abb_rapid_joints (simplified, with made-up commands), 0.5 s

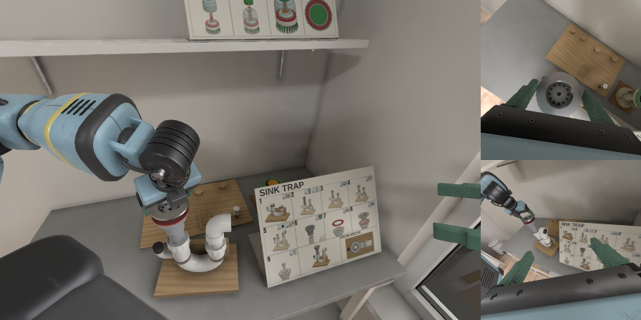R joints 63 49 -27 117 -76 66 -19, 443 -138 422, 23 89 -40, 96 -27 -4, 110. L joints 135 62 -115 138 -96 104 137, 341 344 312, 20 46 -87, 91 -42 -1, 87. Torso joints 500. Base. Camera 116 40 645, 75 38 -55, 45 -89 0
T_ROB_R: MoveAbsJ [62.9,48.5,-26.5,117.0,-76.2,66.1,-18.5], v10, fine, tool0;
T_ROB_R: g_MoveTo 110.0;
T_ROB_L: MoveAbsJ [134.9,61.5,-115.5,138.5,-96.5,104.0,136.8], v10, fine, tool0;
T_ROB_L: g_MoveTo 86.7;
Set_torso [499.9];
Set_base [0.0,0.0,0.0];

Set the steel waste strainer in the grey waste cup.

T_ROB_R: MoveAbsJ [62.9,48.6,-26.5,117.0,-76.1,66.1,-18.6], v10, fine, tool0;
T_ROB_L: MoveAbsJ [132.9,61.3,-116.3,139.0,-98.7,103.1,138.1], v30, fine, tool0;
T_ROB_L: g_MoveTo 81.9;
